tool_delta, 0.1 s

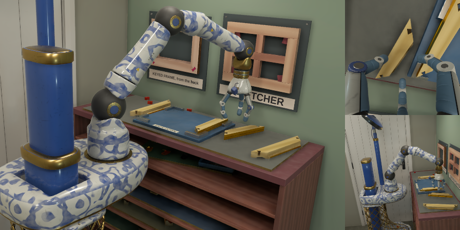R 274 434 1428, 0 100 -1, -61 1 79, 72, tips 0 -44 147, 39 22 147, -38 22 147. Base. Camera 519, 2 30 95, 100 -6 0

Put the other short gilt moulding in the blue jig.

R487487510499500504500t500500500i500500500m499500500 B500500500
